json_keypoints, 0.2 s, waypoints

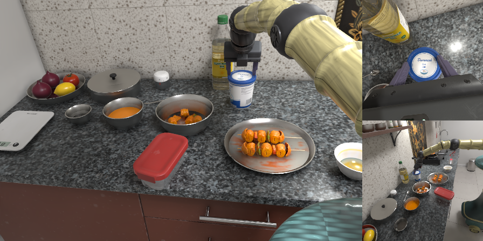R 812 233 128, 44 0 -90, 1 -100 0, 72. Camera -146 234 583, 81 19 -56, 18 -98 -8
{"arm": {"points": [758.7, 233.2, 235.5, 811.4, 279.3, 127.8, 812.1, 187.4, 128.0]}}

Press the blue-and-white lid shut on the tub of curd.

{"arm": {"points": [753.3, 230.9, 267.2, 805.6, 296.2, 159.4, 806.6, 166.2, 159.5]}}
